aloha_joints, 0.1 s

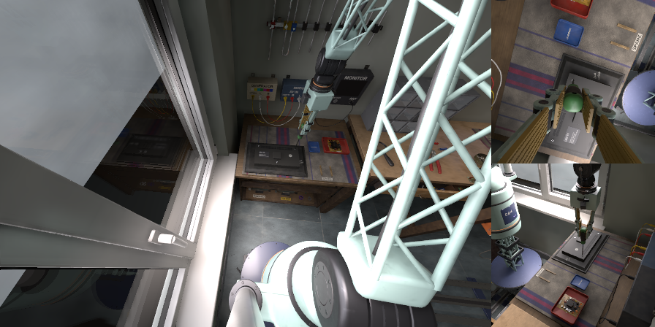R joints 3 38 115 0 27 77, 715 -34 240, 0 0 -100, -98 -19 0, 30. Torso joints 211. Camera 48 217 882, 54 5 -84, 9 -100 0
[0.049, 0.664, 2.011, -0.006, 0.470, 1.338, 0.17, 0.211]

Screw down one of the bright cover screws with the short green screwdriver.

[0.049, 0.669, 2.012, -0.004, 0.464, 1.641, 0.00, 0.211]
